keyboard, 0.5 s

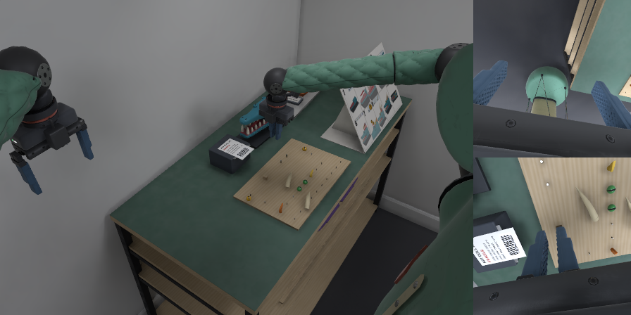R 104 835 1101, 0 100 1, 78 1 -62, 13. L -360 508 578, 0 100 0, 58 0 81, 110. Base. Camera 1007, -2 65 76, 100 4 0

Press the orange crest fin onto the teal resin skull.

R> d2 f37 s111
